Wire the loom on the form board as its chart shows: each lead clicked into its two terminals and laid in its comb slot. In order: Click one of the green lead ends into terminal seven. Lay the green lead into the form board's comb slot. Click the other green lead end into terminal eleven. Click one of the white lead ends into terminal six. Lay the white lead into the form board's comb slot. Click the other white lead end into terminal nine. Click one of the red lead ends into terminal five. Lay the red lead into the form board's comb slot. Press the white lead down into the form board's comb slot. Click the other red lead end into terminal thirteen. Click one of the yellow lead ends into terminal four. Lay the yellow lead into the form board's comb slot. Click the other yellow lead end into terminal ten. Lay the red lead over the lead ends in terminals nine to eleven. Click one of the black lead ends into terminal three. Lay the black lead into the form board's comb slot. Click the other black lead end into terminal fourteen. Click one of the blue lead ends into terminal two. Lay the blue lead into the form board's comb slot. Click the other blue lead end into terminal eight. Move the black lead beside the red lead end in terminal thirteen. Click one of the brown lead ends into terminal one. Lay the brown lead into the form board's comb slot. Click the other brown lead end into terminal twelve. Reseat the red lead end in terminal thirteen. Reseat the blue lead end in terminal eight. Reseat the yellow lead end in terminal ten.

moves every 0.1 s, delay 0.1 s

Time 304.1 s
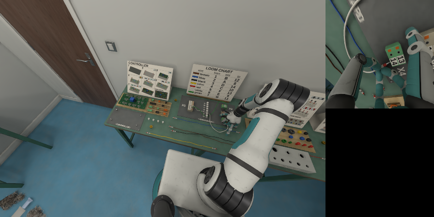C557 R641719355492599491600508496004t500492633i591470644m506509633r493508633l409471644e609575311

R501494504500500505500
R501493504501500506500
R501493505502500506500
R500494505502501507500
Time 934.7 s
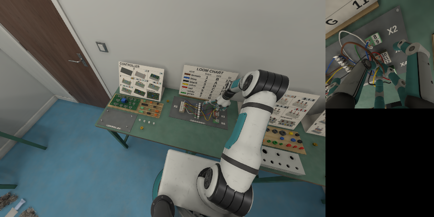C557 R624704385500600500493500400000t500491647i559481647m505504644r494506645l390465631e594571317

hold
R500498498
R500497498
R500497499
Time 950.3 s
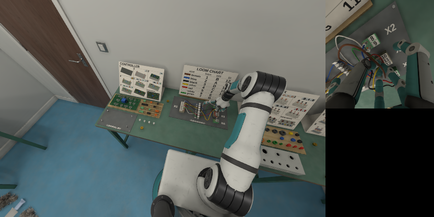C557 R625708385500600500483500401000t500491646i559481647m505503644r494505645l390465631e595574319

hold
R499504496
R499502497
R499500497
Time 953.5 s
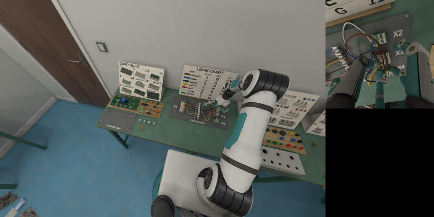C557 R623702385500600500514500401031t500486647i559481647m523531647r489514646l390465631e593569316

R500483499
R500480499
R500477499
R500479499
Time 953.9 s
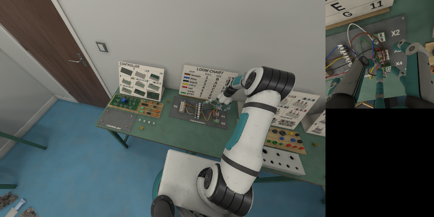C557 R623693385500600500514500401031t500486647i559481647m523531647r489514646l390465631e592565314

R500486499
hold
hold
hold
R499498498500492500500t500484495i546485489m499499492r488517495l499500501
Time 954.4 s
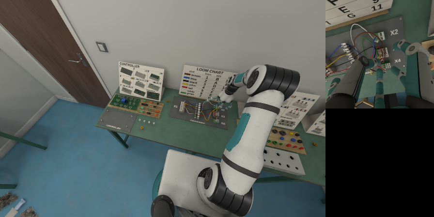C557 R623691385500600500514500401031t500486647i559481647m523531647r489514646l390465631e591563313

R498498498500484500500t500471498i548485488m501502496r486519497
R497498498500482501500t500473501i538488486m504505502r486519502l499500500
R496498498500482501500t500481503i516495490m506508505r490514504l499499499
R497497497500481500500t500488501i509497492m506509503r492511502
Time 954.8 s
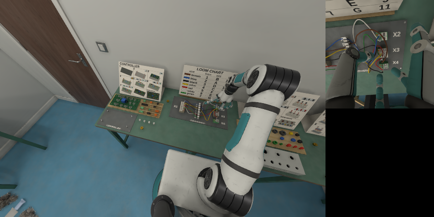C557 R622690385500600500538500407072t500456646i607465634m526536646r474535646l388464630e591562312

R497497497500481500500t500489500m506509501r493509500
R497498498500482500500t500489500m507509500r493509500
R497498498500482500500t500489500i502499498m507509500r493509500
R496498498500481500500t500489500i502499498m507509500r493510500
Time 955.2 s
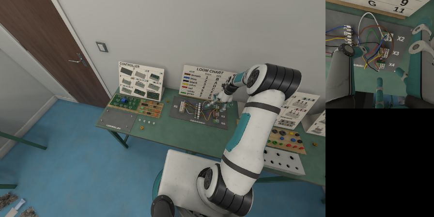C557 R621689384500600500559500419095t500444647i609465633m533545647r467545647l387463629e590561312

R496498497500481500500t500489500m507510500r493510500
R497498497500482500500t500489500i504499496m507510500r494510500
R497497498500482501500t500489500m507510500r494509500
R497498499500483501500t500489500m507509500r494509500
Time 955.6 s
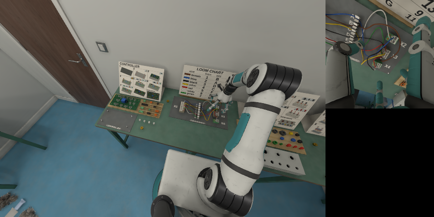C557 R619689383500600500579500439124t500430647i609465633m541557647r459557647l387463629e589560311

R496500499500484500500t500489500i502499498m507509500r493509500
R496501499500484500500t500490500m506509500r493509500
R496500499500483500500t500492501m506509500r493509500
R496500499500483500500t500493500i504499496
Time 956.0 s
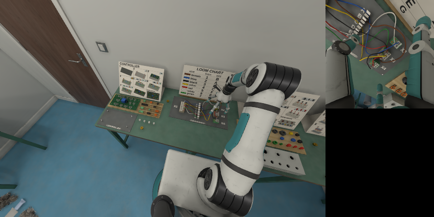C557 R617689383500600499593500464157t500414647i608465633m551570647r449570647l387463629e588560312

R495500499500484500500
R495501499500484500500
R496501499500484500500
R496500499500484500500
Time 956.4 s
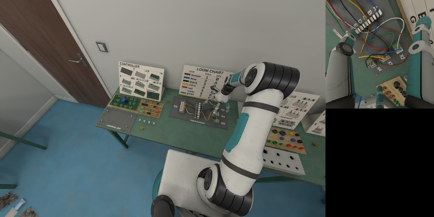C557 R615690383500600499599500488158t500410647i609465633m553573647r447573647l387463629e587560312

R496500499500483501500
R496500499501483501500
R496500500501484500500
R496500500500484500500
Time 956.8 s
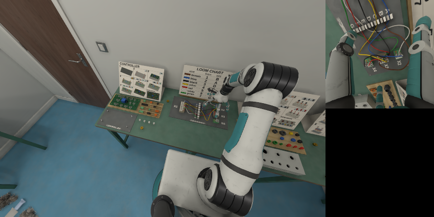C557 R613690383499600500599501510158t500410647i609465633m553573647r447573647l387463629e586560312

R496500499500485500500
R497500499500491500500
R499499499500497500500
hold
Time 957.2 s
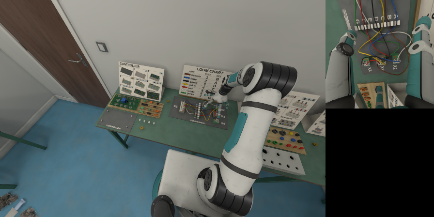C557 R612690384500600499596500527158t500410647i609465633m553573647r447573647l387463629e586560312

hold
R485499505500492500500
R469499512501485500500
R461498515501482500500
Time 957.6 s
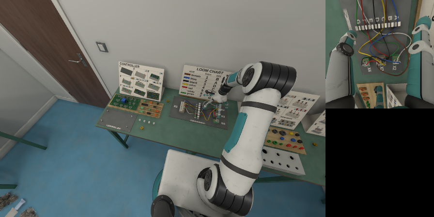C557 R605690386500600500593500538158t500410647i609465633m553573647r447573647l387463629e583560314

R464498513500483500500
R478499508500489500500
hold
hold
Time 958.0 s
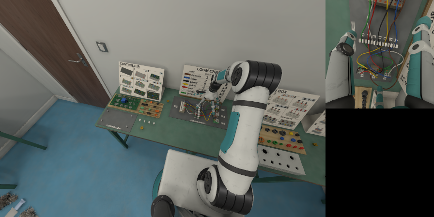C557 R596690390500600500585500553158t500410647i609465633m553573647r447573647l387463629e578560315

hold
hold
hold
R498483496
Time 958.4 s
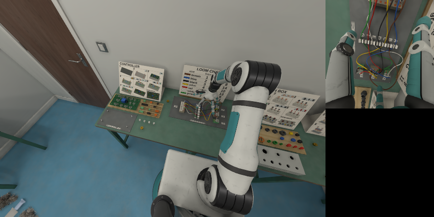C557 R596690390500600500585500552158t500410647i609465633m553573647r447573647l387463629e578560315

R496468492
R492461485
R488462479
R483464473
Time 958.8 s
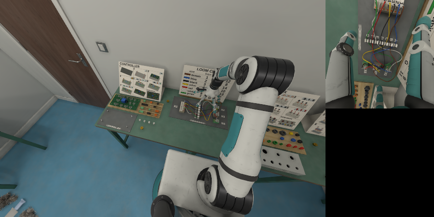C557 R591674384500600501585500552158t500410647i609465633m553573647r447573647l387463629e575550306

R479469467
R479476465
R481482467
R486489475
